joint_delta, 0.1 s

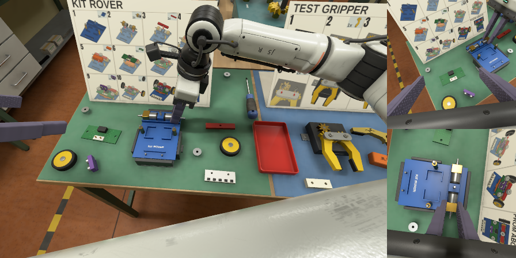R joints 75 28 -77 99 -100 81 -5, 470 -28 59, 8 27 -96, 96 -27 0, 23. L joints 12 67 10 135 -94 79 5, 421 250 193, 52 -43 -74, -64 -77 0, 128. Torso joints 365. Base. Head -11 56. Camera 139 -14 470, 55 -11 -83, -20 -98 0

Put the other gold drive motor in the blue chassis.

R499501500499500499498513 L501500498500500500500500 B500500500
